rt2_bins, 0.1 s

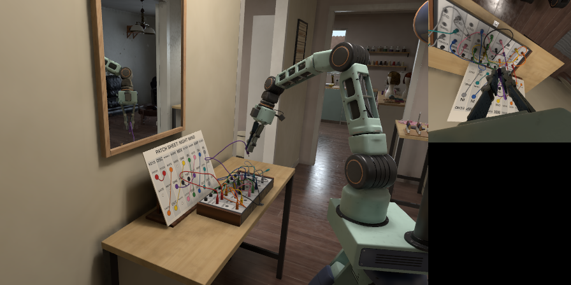R 373 -386 1076, 31 12 -94, -36 93 0, 11. Base. Camera 430 883 1450, 8 -96 -28, -100 -9 3

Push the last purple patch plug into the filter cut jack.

0 124 113 120 132 122 140 255 128 128 128
